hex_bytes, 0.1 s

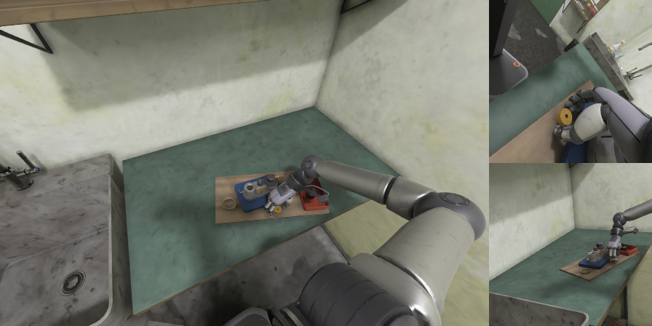R 114 620 341, 0 100 0, -94 0 -34, 36, tips 12 15 104, 20 64 105, 5 64 106, -8 34 56. Base. Head -30 48. Camera 645, 0 74 67, 100 0 0

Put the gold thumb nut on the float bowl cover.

800800800800800800C5F80085980080079A8008007A6800800800800800800800800800
